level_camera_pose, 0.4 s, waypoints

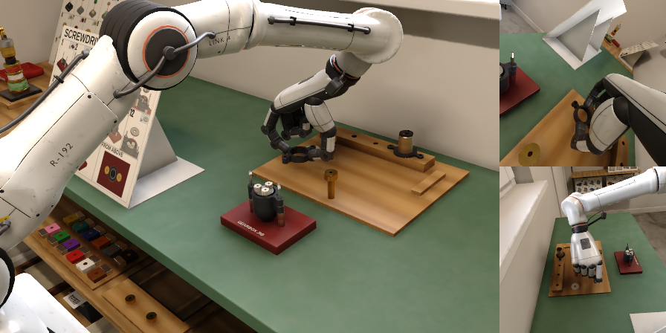R 57 530 975, -2 100 0, -83 -1 56, 23, tips 24 36 154, 24 98 156, 9 62 91, -14 59 81, -31 59 73. Base. Camera 566, -4 49 87, 100 8 0
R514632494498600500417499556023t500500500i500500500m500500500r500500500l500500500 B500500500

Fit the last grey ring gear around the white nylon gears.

R513626490499600500425499566008t500507498i501493498m500502498r500502498l500500499 B501500500
